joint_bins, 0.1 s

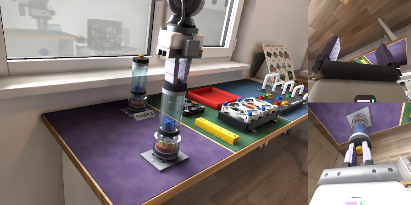R joints 21 41 -86 110 25 -72 -138, 222 -164 231, 0 0 -100, -59 80 0, 17. L joints 20 -5 -4 72 -3 -93 6, 522 164 284, 0 0 -100, 0 -100 0, 94. Torso joints 717. Base. Camera 752 -178 360, -93 -6 -36, -10 99 10

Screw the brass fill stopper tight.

119 127 140 128 126 125 162 1 128 128 128 128 128 128 128 255 128 128 128 128
